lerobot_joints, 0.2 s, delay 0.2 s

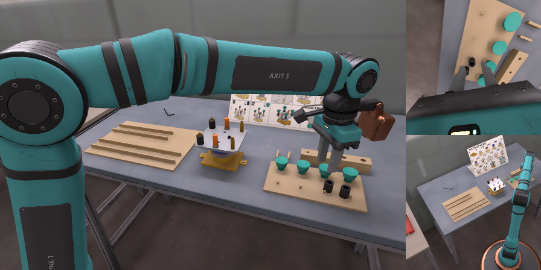R joints 35 10 93 1 78 11, 627 -396 920, 0 1 -100, 72 69 1, 36. Camera 60 -453 1315, 68 53 -51, 58 -81 -8
{"j1.pos": 35.1, "j2.pos": 9.6, "j3.pos": 92.6, "j4.pos": 0.5, "j5.pos": 78.2, "j6.pos": 10.9, "grip.pos": 33}

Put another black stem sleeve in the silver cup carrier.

{"j1.pos": 36.0, "j2.pos": 11.1, "j3.pos": 93.7, "j4.pos": 0.2, "j5.pos": 75.0, "j6.pos": 10.5, "grip.pos": 33}
